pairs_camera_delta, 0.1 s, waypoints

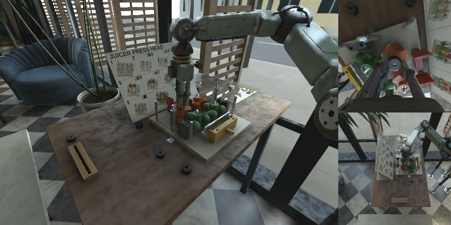R 46 -50 645, 2 84 54, -40 -49 77, 29. Base. Camera 422, -1 -84 -54

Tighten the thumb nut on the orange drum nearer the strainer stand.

position x=+0 y=-1 z=-1 rotation rx=+0.1 ry=-0.5 rz=-0.2 grip=+10 | base forward=+0 left=+0 turn_left=+0.0
